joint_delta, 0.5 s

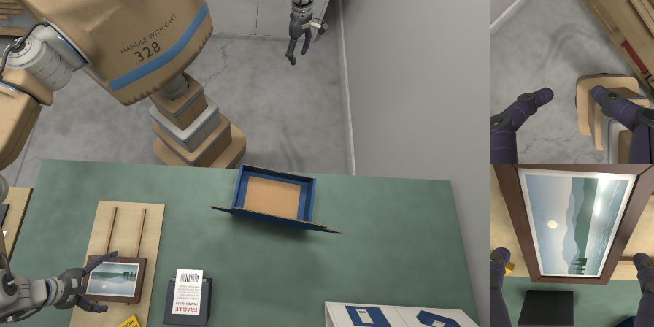R joints 97 68 -116 45 -66 33 -55, 396 -622 59, 27 22 -94, -61 79 1, 126, tips 0 -74 146, 0 74 147. L joints 127 46 -115 121 -73 10 -107, 388 293 177, 21 -3 -98, -1 -100 3, 39, tips 0 28 146, 0 -28 146. Torso joints 527. Base. Camera 619 -265 824, -18 23 -96, 77 64 1

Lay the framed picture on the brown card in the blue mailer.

R441497516497553508518499t500500501i500500500 L500501500500500500500501t500500500i500500500 B500500500
